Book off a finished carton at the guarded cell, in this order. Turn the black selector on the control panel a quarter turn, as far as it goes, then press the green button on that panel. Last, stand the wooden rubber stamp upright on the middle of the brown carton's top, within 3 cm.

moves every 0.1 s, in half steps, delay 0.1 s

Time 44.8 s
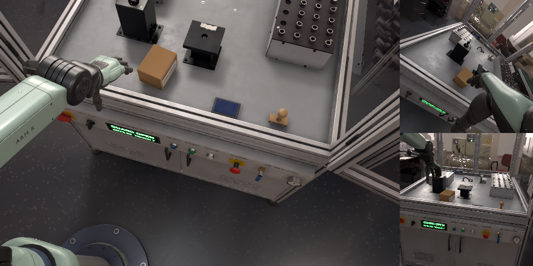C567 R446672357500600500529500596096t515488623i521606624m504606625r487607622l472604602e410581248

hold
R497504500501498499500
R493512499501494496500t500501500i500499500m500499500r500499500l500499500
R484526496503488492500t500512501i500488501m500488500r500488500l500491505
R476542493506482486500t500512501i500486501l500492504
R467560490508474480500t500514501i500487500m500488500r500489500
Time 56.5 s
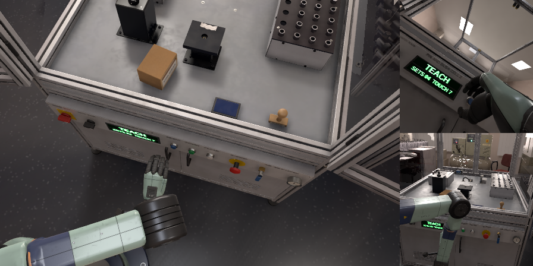C567 R471766335514544589506410543034t514522624i521571626m504572625r487572622l473574609e482676273

R637492476510514484500
R613492480506510489500
R585494486503508494500
R551496491
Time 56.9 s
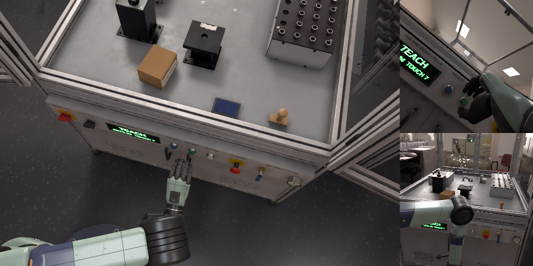C567 R492765332522537590501408538034t514522624i521571626m504572625r487572622l473574609e485677263

R527498496500504497500
hold
hold
R500500500
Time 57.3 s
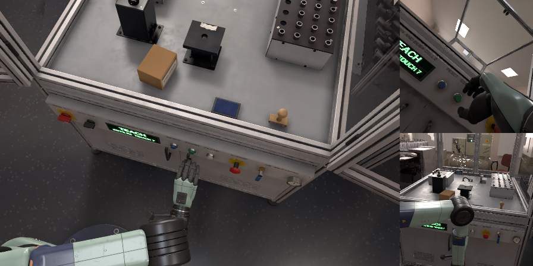C567 R496765331525537590500407538034t514522624i521571626m504572625r487572622l473574609e485677262

hold
Rt501500500
Rt515505500i500510500m500504501r500501500
Rt540526492i502535496m499522503r500512501l499504500
Rt550546477i504559482m499555496r498539498l495515498
Rt535559462i504553477m500569480r496556487l491532490
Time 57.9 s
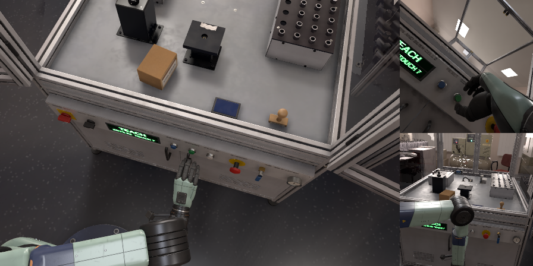C567 R496765331525537590500407538038t534529624i522586626m504579627r487575622l472575610e485677262

Rt500559457i503534476m501552475r496554476l490539480
Ri502514486l493530480
Rt489514490i501503497m500504496r500509493l498510492
Rt499498503i497489511m500491508r500498502l500502498
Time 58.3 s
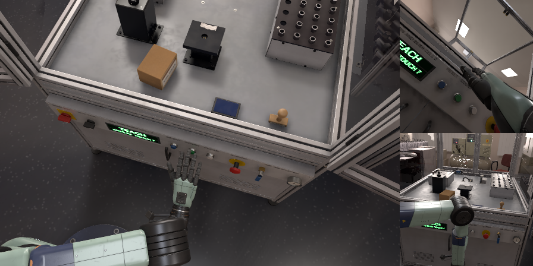C567 R496765331525537590500407538029t559602575i526642599m504650605r483641601l461618590e485677262

Rt498485510i491459527m499453521r501478514l501492507
Rt489472512i491429526m500411502r504428512l505459514
Rt476461506i496423512m502411463r506407476l513428494
Rt469459495i499452501m503448454r506432450l514434465
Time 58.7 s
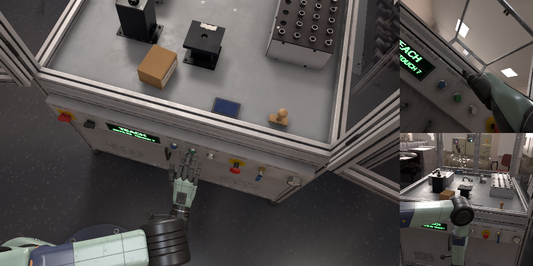C567 R496765331525537590500407538000t554588587i518601626m503596625r484608619l463603600e485677262

Rt477470495m502485471r503475455l504466458
Rt486484497i500493498m500497492l505494476
Rt495496497i500496499m500499494r500500494l503501492
Rt498498499i500496499m500500495l501500497
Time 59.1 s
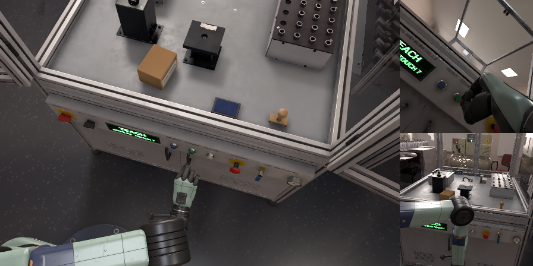C567 R496765331525537590500407538000t524546584i517552626m506543580r490540568l476539563e485677262

R501500507t498499499l501500498
R506500517t499499498
R510500533t499500498
R514500545t499500498
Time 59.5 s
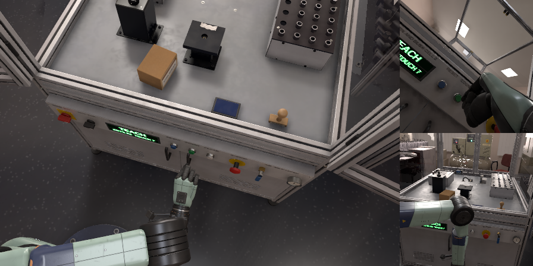C567 R497765332525537590500407538000t522544582i517548625m506543575r490540566l478539560e485677262

R516500552
R516500552
R514498545
R513500535
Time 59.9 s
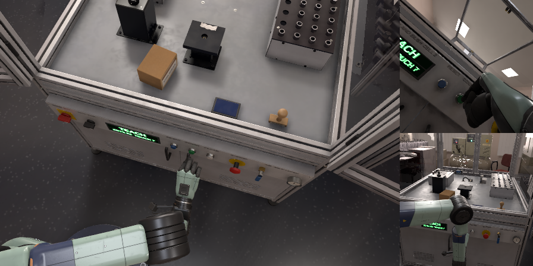C567 R499765339525537590500407538000t521544580i517548625m506543575r490540566l478539560e485678266

R509500525
R506500520
hold
Ri499505502
